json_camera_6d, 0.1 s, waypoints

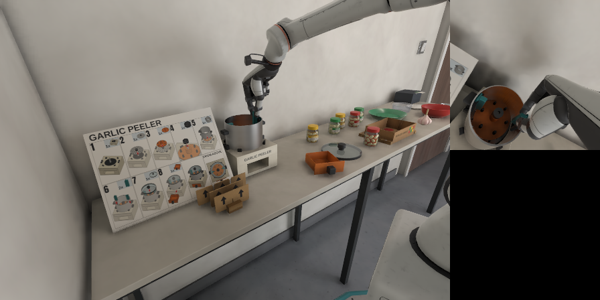R 117 -154 875, 7 89 44, -41 -38 83, 0, tips 21 50 176, 23 77 178, 9 64 90, -15 61 80, -31 59 72. Base. Camera 463, -8 -90 -42
{"arm": {"position": [0.117, -0.154, 0.875], "rotation": [-0.911, 0.239, -0.336, -0.407, -0.381, 0.831], "gripper": 0.000, "thumb": [0.021, 0.050, 0.176], "index": [0.023, 0.077, 0.178], "middle": [0.009, 0.064, 0.090], "ring": [-0.015, 0.061, 0.080], "little": [-0.031, 0.059, 0.072]}, "base": [0.000, 0.000, 0.000]}

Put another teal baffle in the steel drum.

{"arm": {"position": [0.118, -0.142, 0.882], "rotation": [-0.911, 0.240, -0.335, -0.405, -0.373, 0.835], "gripper": 0.001, "thumb": [0.023, 0.063, 0.172], "index": [0.025, 0.063, 0.173], "middle": [0.009, 0.063, 0.090], "ring": [-0.015, 0.061, 0.080], "little": [-0.030, 0.059, 0.073]}, "base": [0.000, 0.000, 0.000]}
